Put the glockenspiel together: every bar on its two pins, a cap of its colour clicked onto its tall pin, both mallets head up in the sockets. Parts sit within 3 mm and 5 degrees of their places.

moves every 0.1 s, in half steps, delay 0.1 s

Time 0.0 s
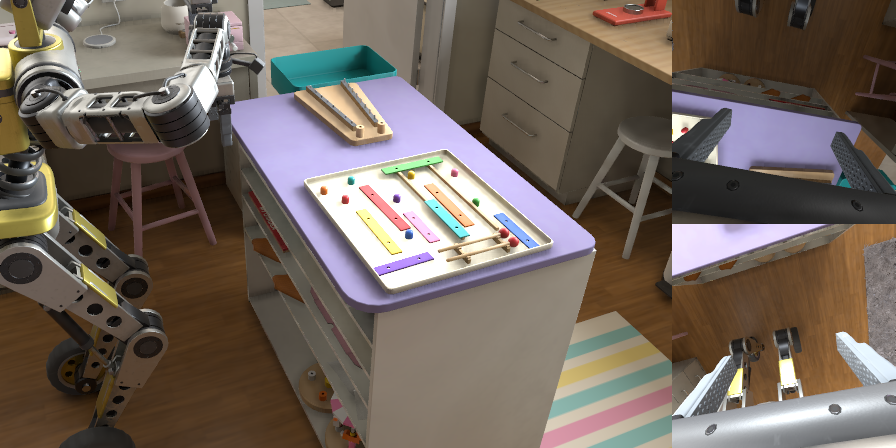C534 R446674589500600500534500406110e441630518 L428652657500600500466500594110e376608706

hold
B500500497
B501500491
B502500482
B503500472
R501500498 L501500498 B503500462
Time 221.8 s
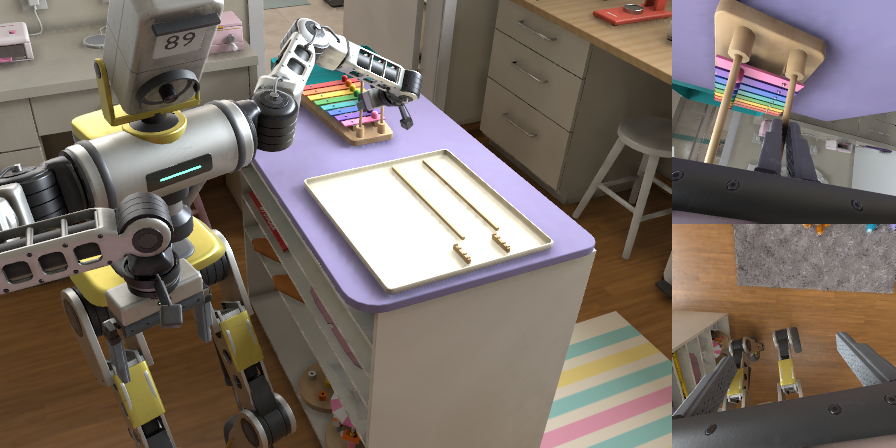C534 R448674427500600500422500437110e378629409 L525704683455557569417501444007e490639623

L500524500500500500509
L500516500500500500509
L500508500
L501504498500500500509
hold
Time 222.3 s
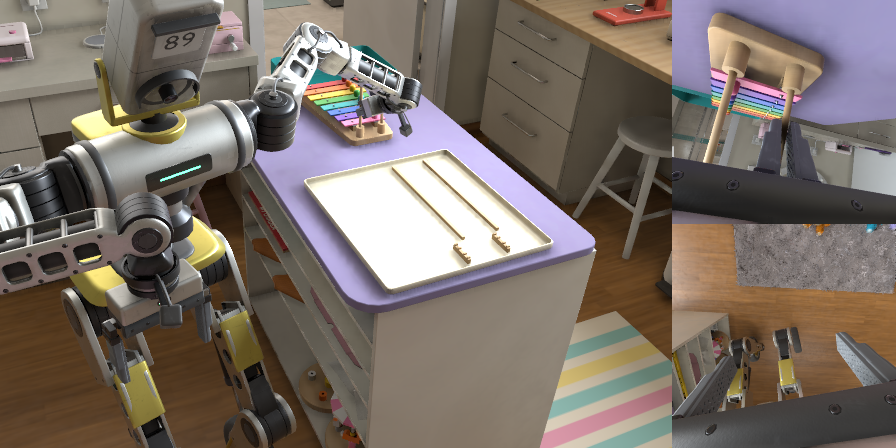C534 R448674427500600500422500437110e378629409 L525708683454556569417501444008e491641623

hold
L500502500498500499528
hold
L499498502
hold
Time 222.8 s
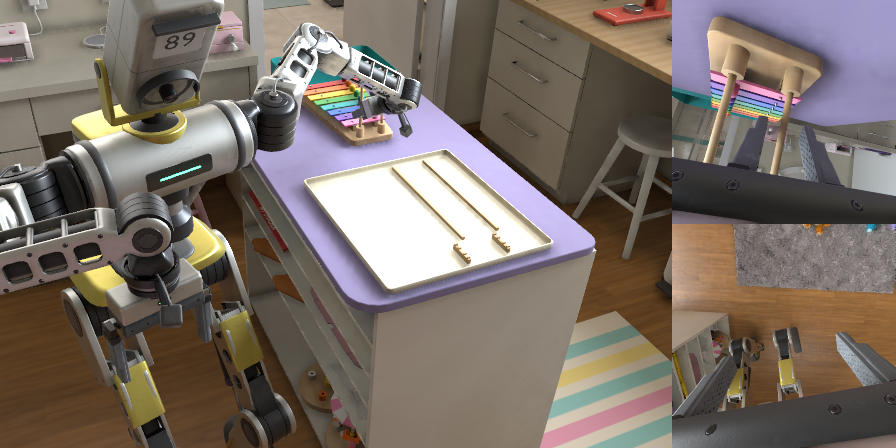C534 R448674427500600500422500437110e378629409 L525709683455557568417501444036e491641623

hold
L500500500
L501498498
L508492488e502502501
L516482476e500496500
L529472458e510490498
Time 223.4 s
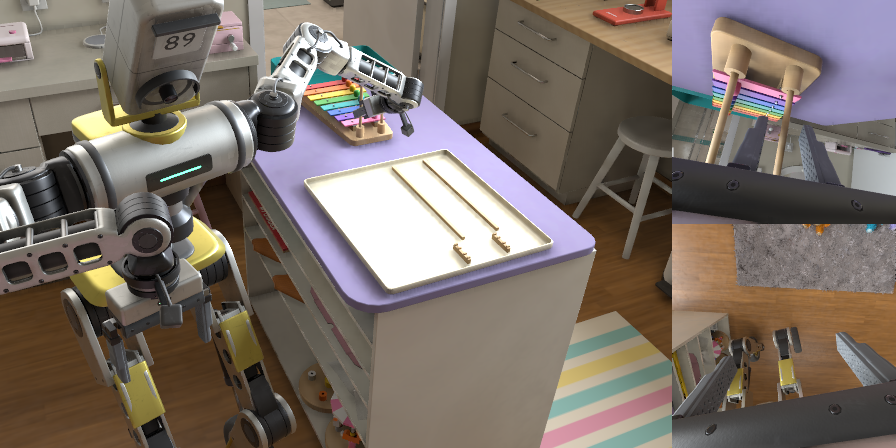C534 R448674427500600500422500437110e378629409 L527707680455557568417501444036e491641623

L541466442e518486495
L549464428493500497500e516484494
L552460423483500490500
L551454425474500481500e500470496
L548452427465498477500e494462495
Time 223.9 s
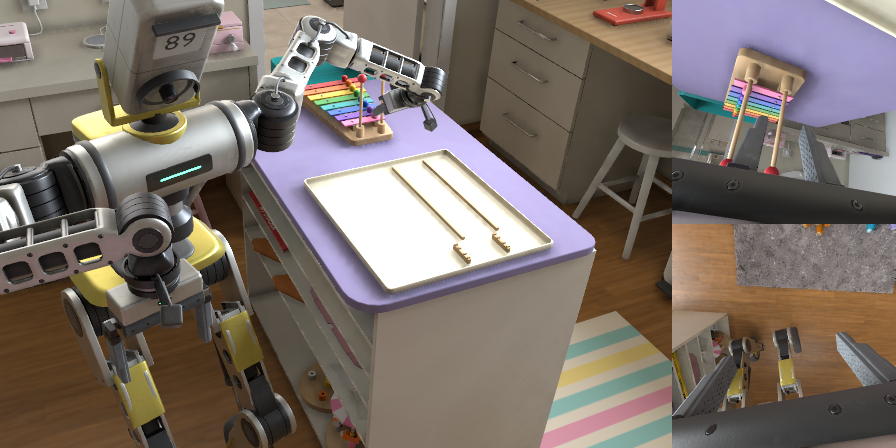C534 R448674427500600500422500437110e378629409 L540696661460568561417501444036e493635622

L545454433463498476500e494468495
L542460440466500478500
L532470455475500484500
L520480472485500491500
L509492486494500495500
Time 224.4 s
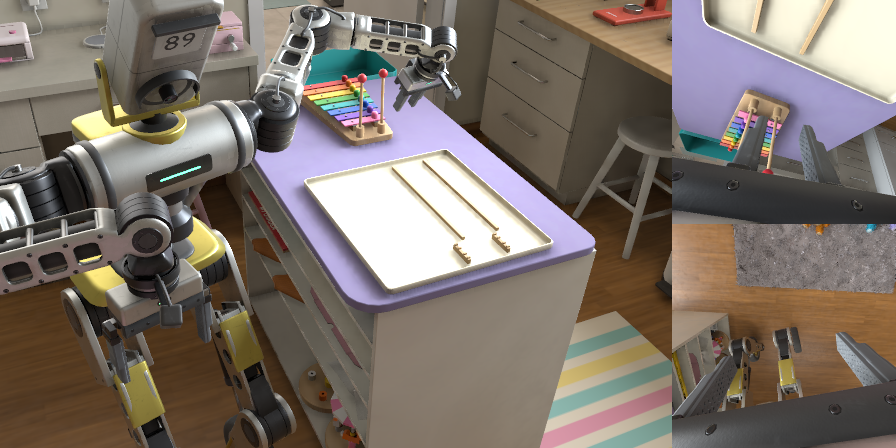C534 R448674427500600500422500437110e378630409 L549686646473588540417500444036e492631621

L502498496
hold
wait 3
L499502502
hold
hold
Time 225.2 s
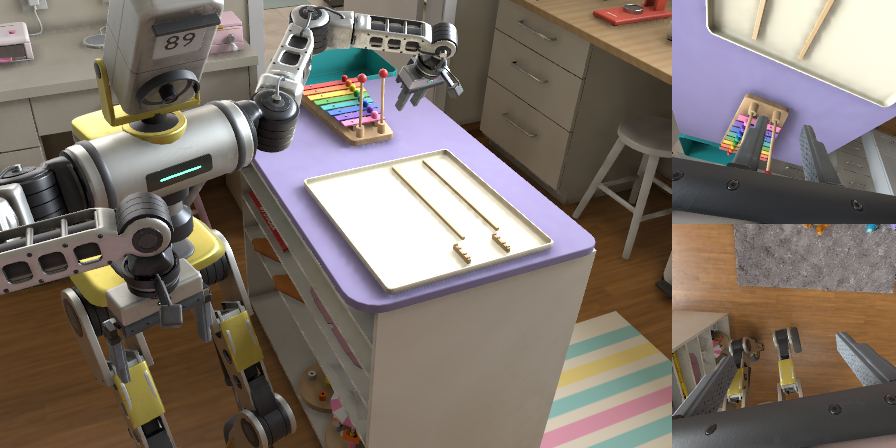C534 R448674427500600500422500437110e378630409 L549686646474588539417500444036e492631621

hold
hold
hold
hold
hold
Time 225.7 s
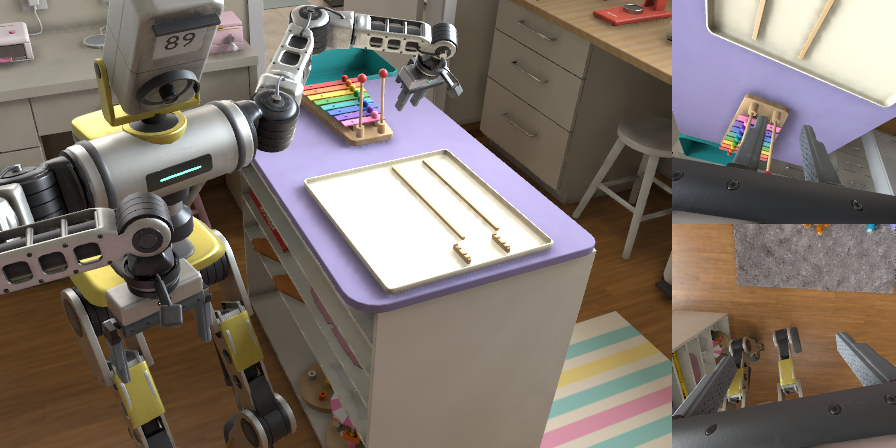C534 R448674427500600500422500437110e378630409 L549686646474588539417500444036e492631621

hold
hold
hold
hold
hold
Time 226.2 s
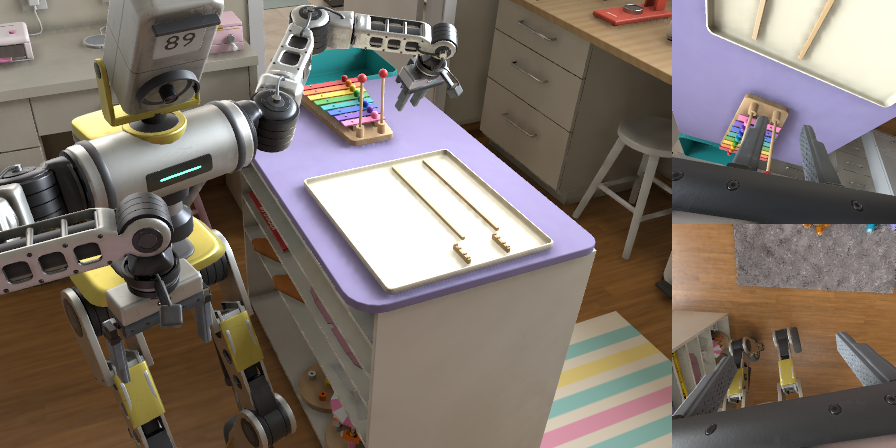C534 R448674427500600500422500437110e378630409 L549686646474588539417500444036e492631621

done
